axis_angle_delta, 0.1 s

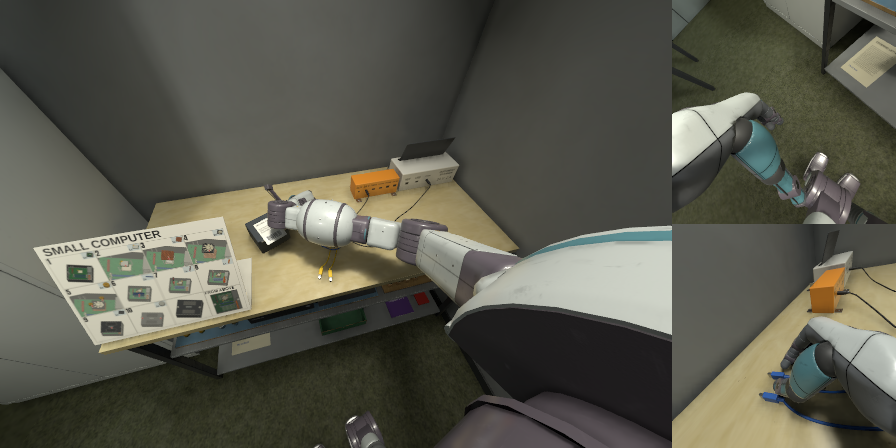R 853 -264 819, 72 -3 -69, -4 -100 1, 10, tips 22 37 153, 23 80 155, 9 54 93. L 138 238 651, -18 -44 -88, -40 -79 47, 119, tips 21 14 152, 30 -130 154, 6 -130 154. Base. Head -31 49. Camera 149 -40 1495, 56 -33 -76, -51 -86 0

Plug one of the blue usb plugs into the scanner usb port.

right position: 0.3 -0.1 -0.7; rotation: 0.79 -0.09 -0.61 0.2; gripper: 1.1; thumb: -0.1 0.0 0.0; index: 0.0 0.0 0.0; middle: 0.0 0.0 0.0
left position: 0.0 0.0 0.0; rotation: -0.51 -0.83 0.23 0.1; thumb: 0.0 0.0 0.0; index: 0.0 0.0 0.0; middle: 0.0 0.0 0.0
base: 0.0 0.0 0.0
